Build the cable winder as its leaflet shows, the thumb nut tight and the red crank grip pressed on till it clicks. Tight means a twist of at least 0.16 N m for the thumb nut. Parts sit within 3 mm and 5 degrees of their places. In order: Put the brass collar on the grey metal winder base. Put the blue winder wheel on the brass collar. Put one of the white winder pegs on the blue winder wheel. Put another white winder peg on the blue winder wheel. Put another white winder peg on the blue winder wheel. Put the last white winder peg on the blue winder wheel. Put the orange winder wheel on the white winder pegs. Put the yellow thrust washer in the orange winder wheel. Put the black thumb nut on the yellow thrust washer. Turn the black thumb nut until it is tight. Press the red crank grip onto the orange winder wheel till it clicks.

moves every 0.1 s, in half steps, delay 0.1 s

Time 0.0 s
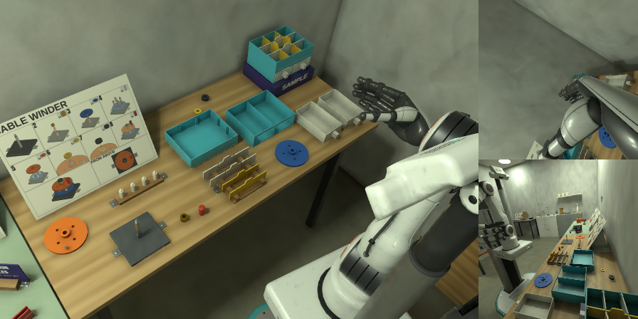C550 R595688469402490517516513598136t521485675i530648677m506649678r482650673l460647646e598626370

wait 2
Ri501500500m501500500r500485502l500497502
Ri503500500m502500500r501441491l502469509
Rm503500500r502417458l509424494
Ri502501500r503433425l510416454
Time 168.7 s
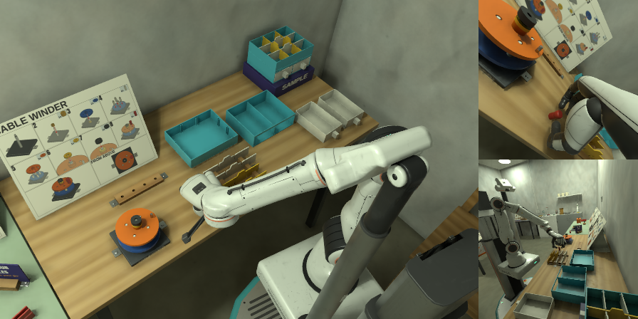C550 R488776430520595522436495577019t524538655i524595656m509562605r486557594l470555585e586656390

R502500502
hold
hold
Rt500502500i500497500
Rt501505500i501495500
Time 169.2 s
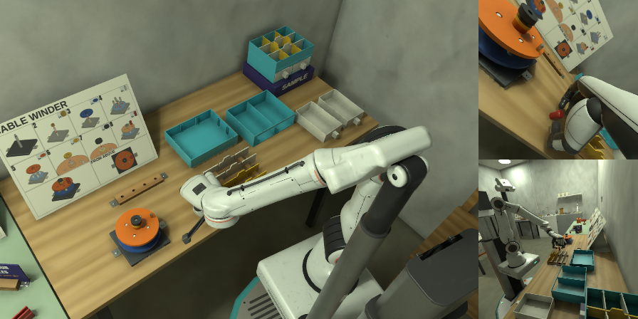C550 R488777430519595522436495577019t524538655i524595656m509562605r486557594l470555585e585656390

hold
Ri500495500
Rt500502500i500495500
Ri501495500
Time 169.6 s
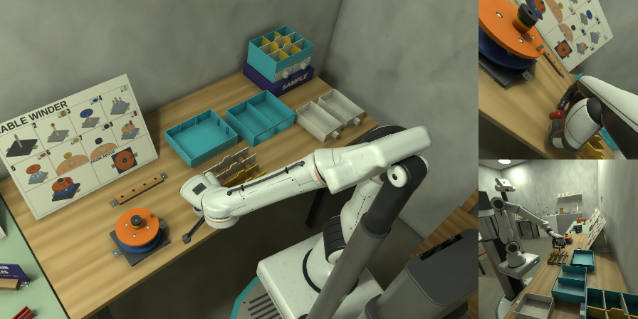C550 R488777430519596522436495577011t525543655i525589656m509562605r486557594l470555585e585656390

Rt500502500i501495500
Rt500503500i501495500
Rt500504500i500495500
Rt500501499i500499499
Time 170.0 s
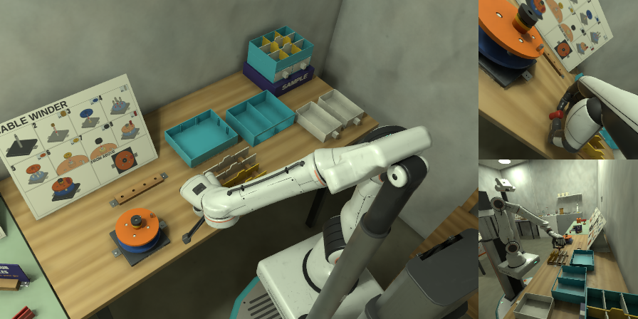C550 R488777430519596522436495577007t524545655i526584657m509562605r486557594l470555585e585656390

Rt500504497i500496497m500500497r500501497l500501498
Rt501508496i501492495m500499495r500500496l501500496
Rt501509497i502491496r500500496l501501496
Rt501509497m500500495r500500496l501501496
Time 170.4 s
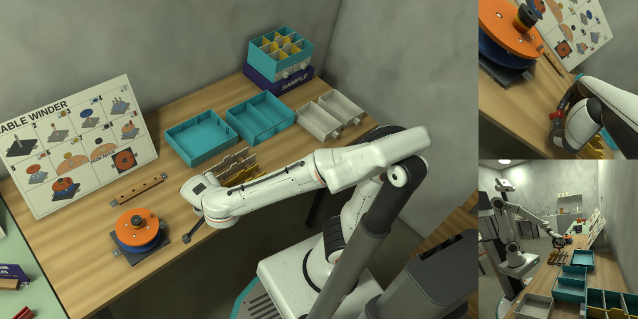C550 R488777430519596522436495577005t524546654i526583656m509561602r486557591l470556582e585656390

R502498500i502491497m500500495r500500496l501501496
R502496500t501509497m500500496r500501496
R500492500i501491496m500500496r500501496l500501497
R496484497500496500500m500500496r500501496l500501497
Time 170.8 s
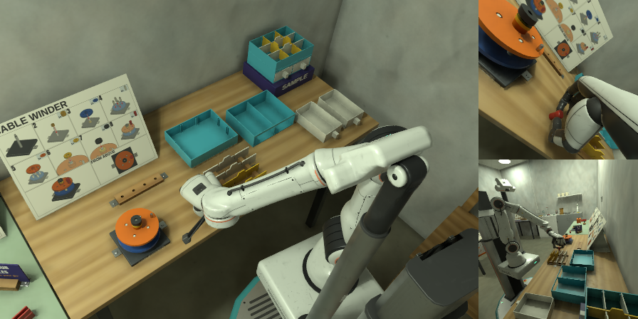C550 R488776430519595522436495577004t525546654i526582656m509561596r486557586l470557577e586656390

R491474494500492500500m500500496r500501496l500501497
R480462490500488502500m500501497l500501497
R468454486500482502500m500502498r499502498
R453448479498474500500
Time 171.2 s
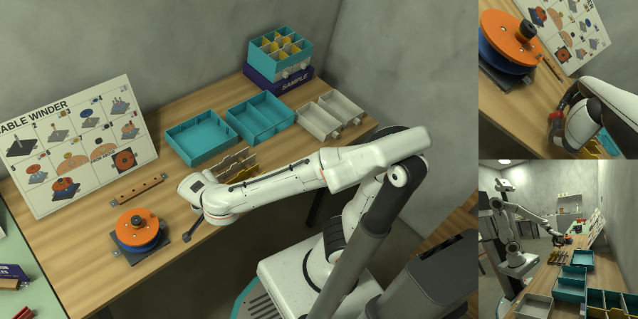C550 R485771428518596524432494573004t525546654i526582656m509562591r486558581l470558574e589656390

R438444472498468500500m500502498r499502498l500501499
R431446468498466502500
R427446466500464502500
R429452466500464502500
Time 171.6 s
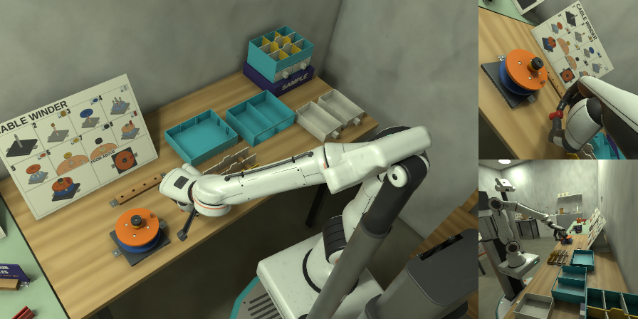C550 R470758421511596527415495553006t525546654i526582656m509564589r486560579l469560572e589656390

R431458468500466502500
R440470474500472502500
R455484481500478502500
R472496488500486502500
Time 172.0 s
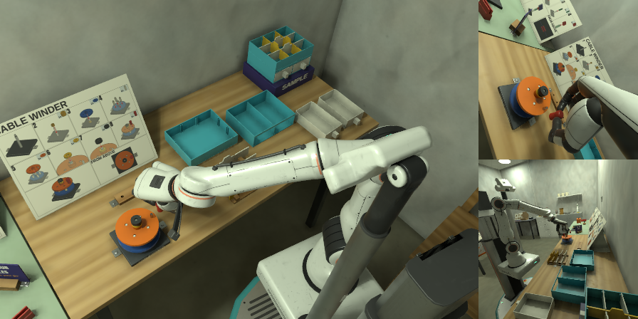C550 R457751415505595530406495534006t525546654i526582656m509564589r486560579l469560572e584656390

R485506493498492502500
R494508497
R500508500
R504504501500500502500
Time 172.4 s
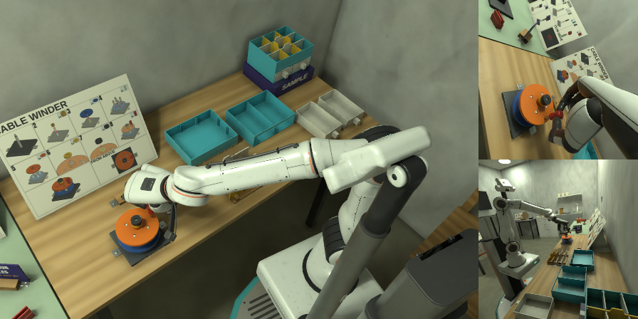C550 R452751413503595530404495527006t525546654i526582656m509564589r486560579l469560572e582656390

hold
R502498500
hold
hold
hold
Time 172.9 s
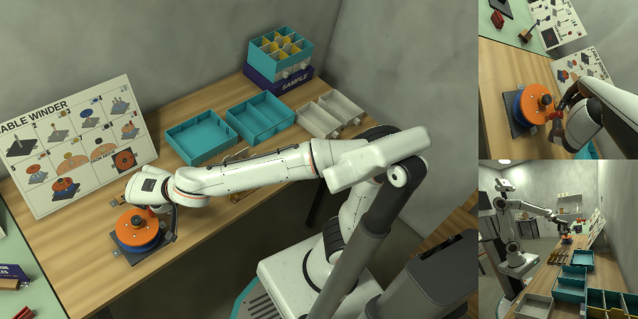C550 R452752413502595530404494527006t525546654i526582656m509564589r486560579l469560572e582656390

R502500502
R499504504502500502500
R499508504503500505500
R502510502
R502510500
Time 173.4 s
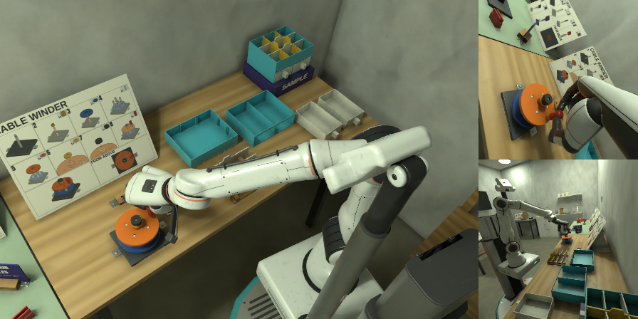C550 R452753414501595531404492527006t525546654i526582656m509564589r486560579l469560572e582656390

R502508500
R502508500
R502508500
R502508500
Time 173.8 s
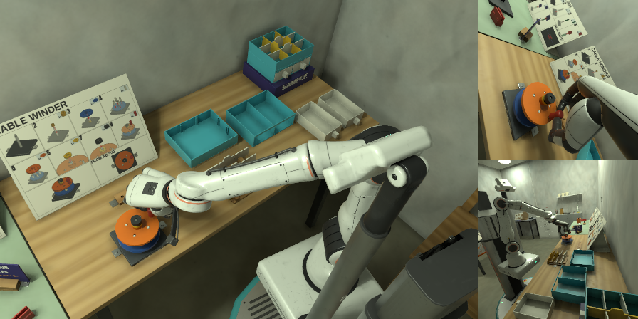C550 R452756414500595531404492527006t525546654i526582656m509564589r486560579l469560572e581656390

R502508500
R502510502
R500510502
R502506500
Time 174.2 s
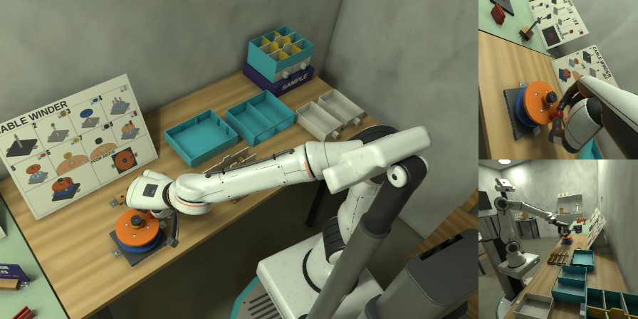C550 R451758414500595531404492527006t524546654i526582656m509564589r486560579l469560572e579657390

R502504500
hold
R502498500
hold
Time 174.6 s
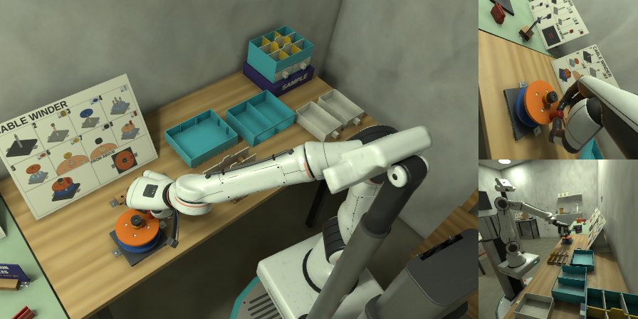C550 R452758414500595531404492527006t524546654i526582656m509564589r486560579l469560572e580657390

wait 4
Rt502511496i502490495r500501500
Rt502517493i503484491m500499501l501499501
Rt502518492i503483490
R502504500t503519492i504482490
R502508500m500501500
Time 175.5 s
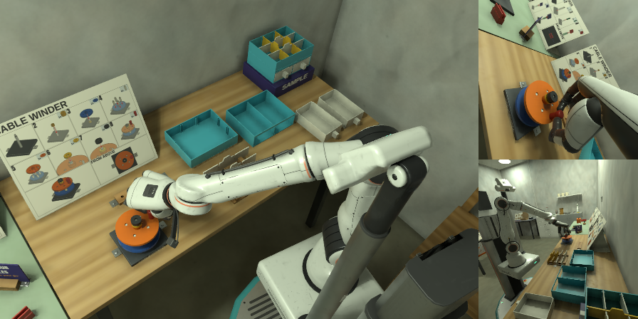C550 R452758414500595531404492527004t524547654i526582656m509563590r486561580l469559573e580657390

R500510500
R500514498
R500516498
R500520498
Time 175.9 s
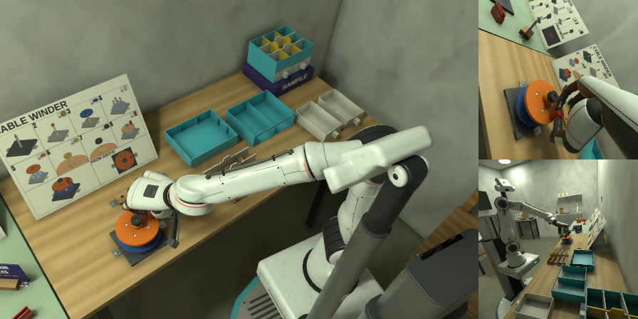C550 R452759414500595531404491527004t522547653i531581655m509564589r486561580l469559573e579657390

R502522500
R500522500
R500500500500500500500
R500498500500500498500
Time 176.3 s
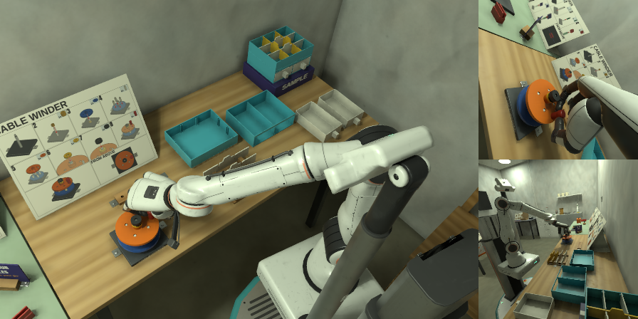C550 R452760414500595530404491527003t520548652i531581655m509564589r486561580l469559573e579657390

hold
hold
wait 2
R500502498
R500498498
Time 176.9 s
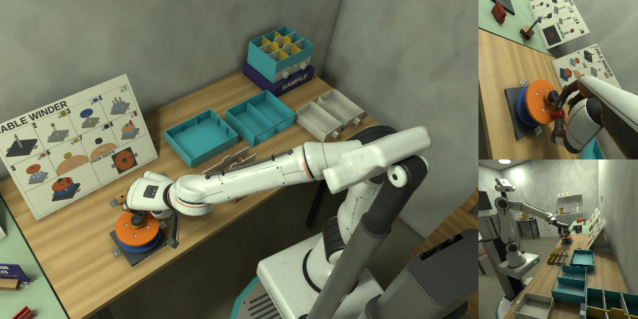C550 R452760414500595530404492527003t520548653i531581655m509564589r486561580l469559573e579657390

R500494498
R500490500
R500488500
R500486500t506516494i498485492m500500499l500501499
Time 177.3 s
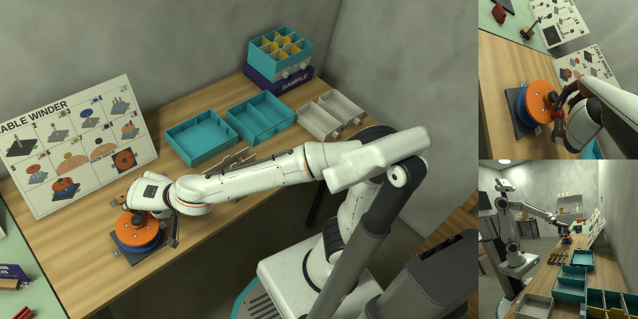C550 R452758414501595531404492526003t520548653i531581656m509564589r486561580l469559573e580657390

R500486500t506518492i498483490
R502484500
R502498502
hold
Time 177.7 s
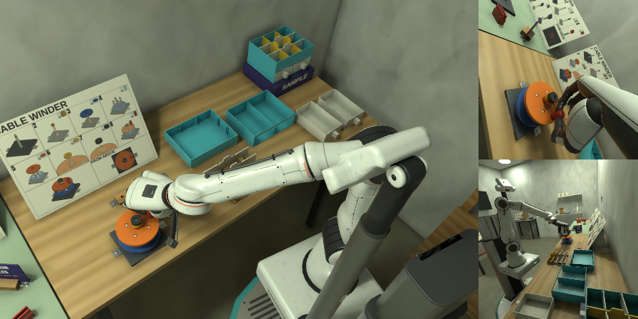C550 R452758413501595531404493526004t520548654i527582657m509564589r486561579l469560572e580657390

hold
hold
hold
hold
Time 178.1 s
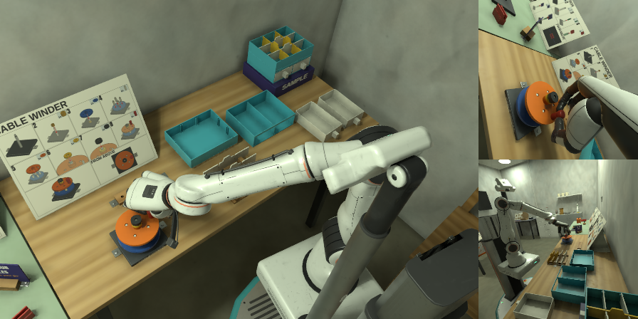C550 R451758413501595531404492526004t520548653i527582657m509564589r486561579l469560572e580657390

R503498505t506517493i503481489
R503502505
hold
Rt505516493i490487492
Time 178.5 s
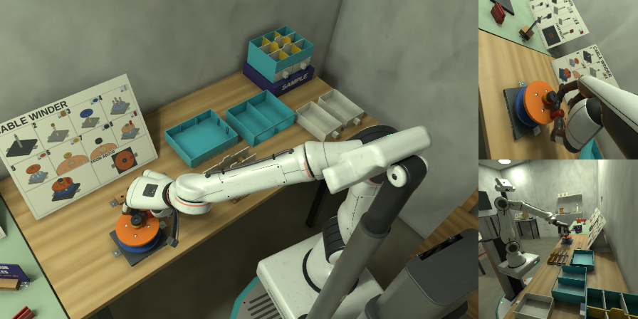C550 R451758415501595530404492528001t522550653i539578656m509564589r486561579l469560572e579657391

hold
Ri493485491
Ri499482488
hold
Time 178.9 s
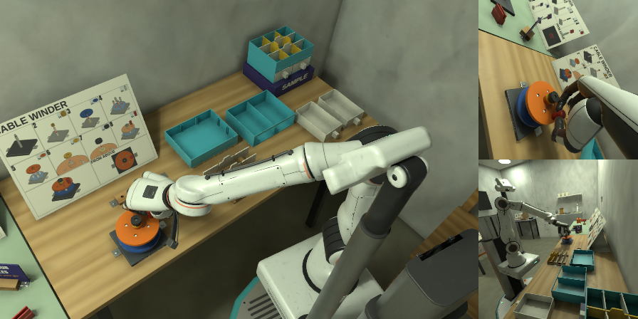C550 R452759413500595531404492527002t520550653i529582657m509564589r486561579l469560572e579657390

hold
Rt506517493i504481488
R503496505500504500500
R506496501500512500500
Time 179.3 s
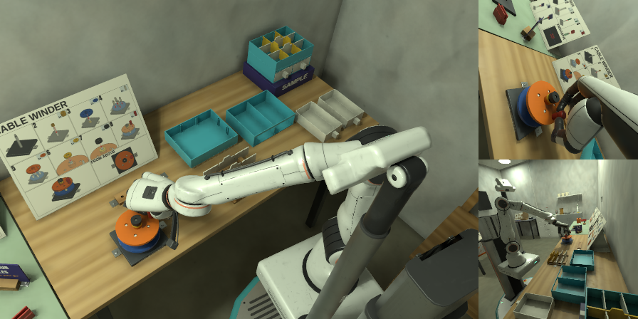C550 R452759413501595531404492526003t520549653i528581657m509564589r486561579l469560572e579657390

R506498499500514502500t504516494i501482489
R506498499
hold
Rt502516494
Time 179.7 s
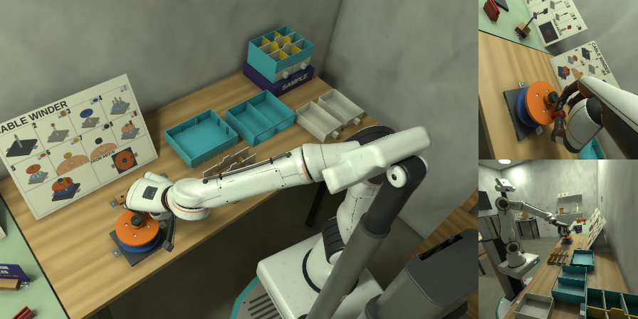C550 R452759413502595531406492533002t521549653i530581657m509564589r486561579l469560572e579657390

hold
R502498500
hold
hold
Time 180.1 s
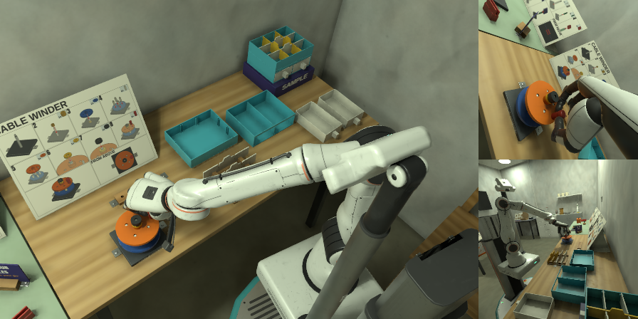C550 R452759413502595531406492533002t520550653i530582657m509564589r486561579l469560572e578657390

hold
Rt501510496i499487492
Rt500502499i499497498
Rt500499500i500501500
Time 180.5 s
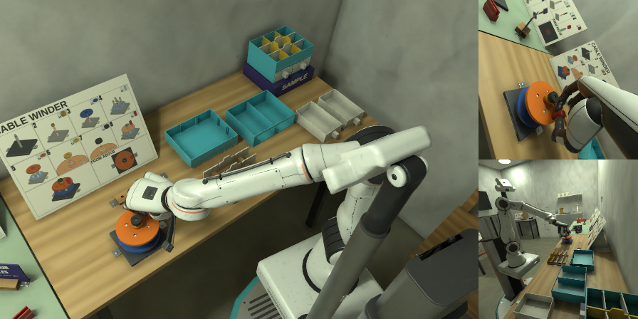C550 R452759413502595531406492533002t519549653i530582657m509564589r486561579l469560572e578657390

Rt501499500i501501500
Rt501498500i501501500
Rt501498500i501502500
Rt501493500i499508499m500499504r500499502l500499502
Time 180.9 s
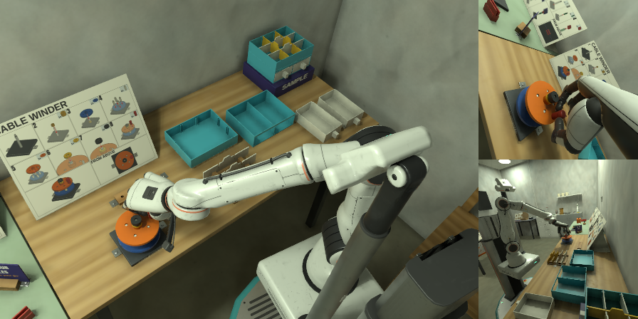C550 R452759413502595531406492533005t519547653i530584658m509564589r486561579l469560572e578657390

Rt503493501i496510499m500499508r500500505l501496504
Rt503496501i496507499m500499508r500498505l501497508
Rt503499501i497501500m500500509r500495506l501499504
Ri498499500m500499508r500497506l501500502
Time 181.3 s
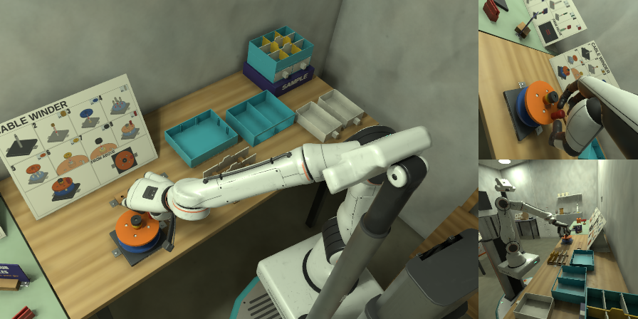C550 R452759413502595531406492533016t523541654i527594657m509563597r486559585l469556578e578657390

R502496500i498499500m500499506r500498505l501500502
R502488500m500499503
R502478500r500500503l500500502
R502468500m500500501l500500502
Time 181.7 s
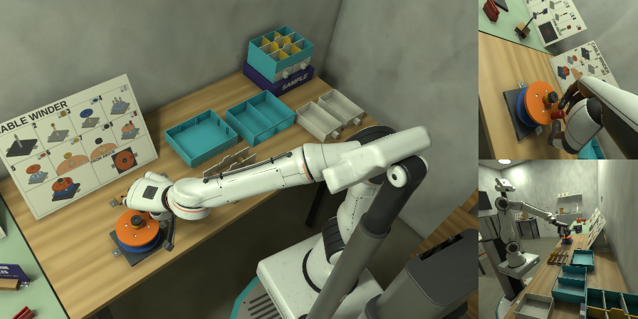C550 R452758413502595531406492533015t524541654i525593657m509562604r486556590l469557580e579657390

R506456499r500501502l500500502
R511444498t500496500i499504500r500501502l500500502
R517436497t499490502i498509501
R525432497t496486511i497514511l501499501
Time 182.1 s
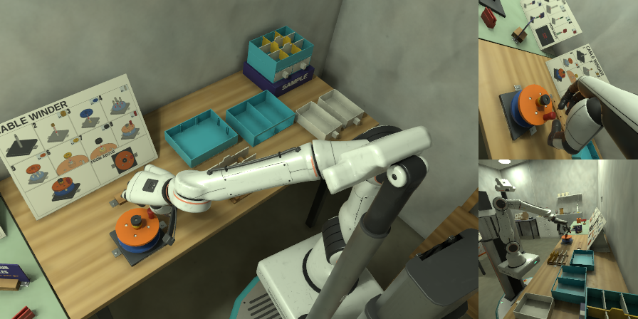C550 R454747412502595531406491533019t524538655i524595657m509562605r486557594l469556583e586656390

R534434494500502498500t495488515i499508512l501499501
R538440493l501499501
R536450493t499499505i500503505
R530464494t500500501
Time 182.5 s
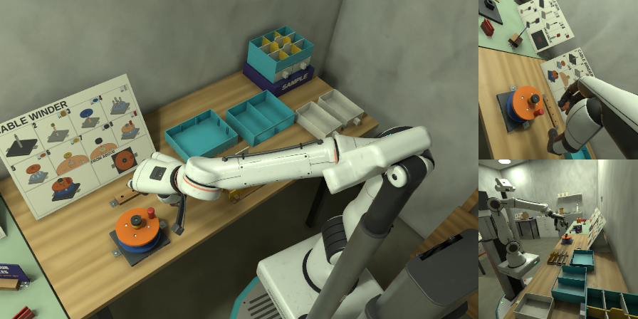C550 R461733411502595531406491533038t519524670i522606669m509562605r486557594l470555584e596657391

R521476496t501498501
R513484498t502499500
Rt502499500
hold
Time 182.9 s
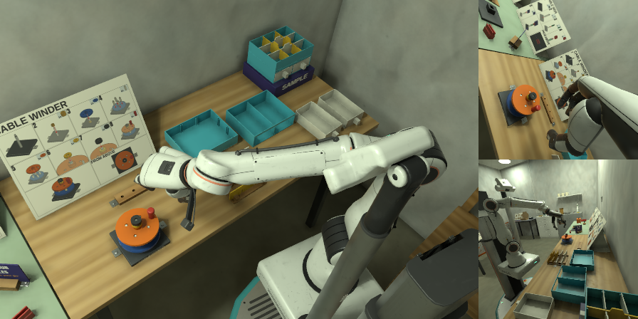C550 R464729410502595531406492533041t520523671i522610672m509562605r486557594l470555584e599657391

R502498502
hold
R502500500t500503496i500496493
R498506502500498500500t502508486i502491484
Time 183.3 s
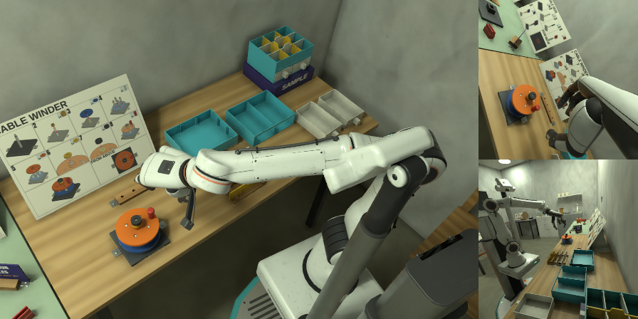C550 R464729410503595531406492533041t522523671i522610672m509562605r486557594l470555584e598657391

R491516504t502511485i502489486
R484528507500498500500t502510490i501496493
R476540510498496500500t500502496i500497499
R469548510498494500500t500499499i500497500
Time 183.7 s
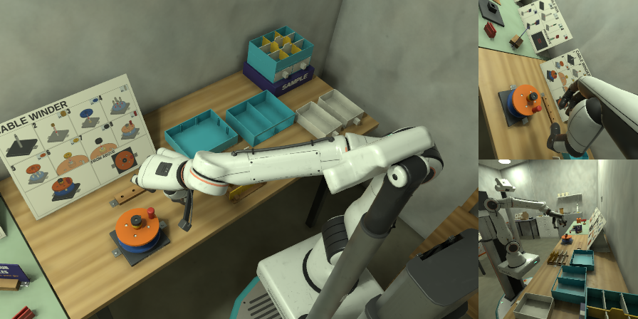C550 R461733411503595531405493532022t524536655i524599656m509562605r486557594l470555584e594657391

R467556512498494500500
R471556511500496500500t500501500
R476550508500496500500t500503500
R482538507500496502500t501505499i501497499m500500498r500500498l500500499
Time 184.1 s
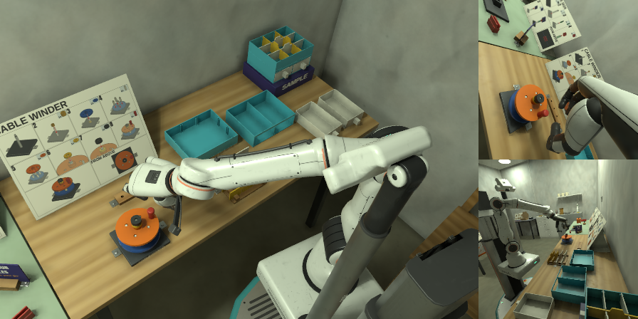C550 R454746413504595530404495528022t523535654i524596656m509562605r486557594l470555584e584656390

R489528506t500501500i500500501m499500500r500500499l500500501
R498514502500498502500t500500501i500501500l500500501
R502506500r500500501
R502502500m500500501
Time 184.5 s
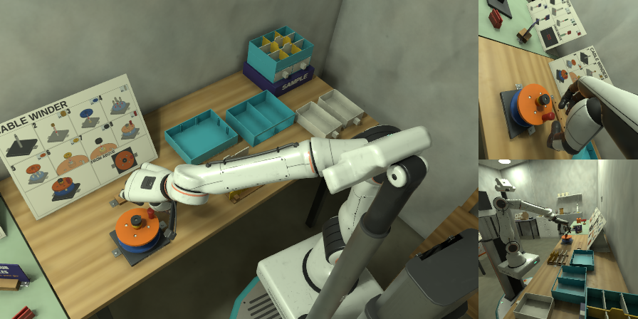C550 R452751414503595530404495527020t524537655i524596656m508562605r486557593l470555585e582656390

hold
hold
R502502500i500499500
R502504498
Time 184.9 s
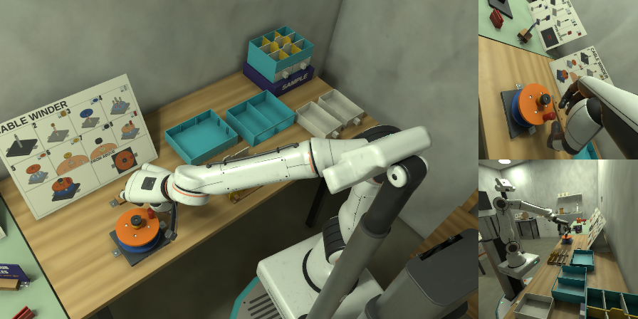C550 R452752414502595530404494526020t524537655i524596656m508562606r486557594l470555585e582656390

R502512498
R500516500500502500500
R502520500
R502520500
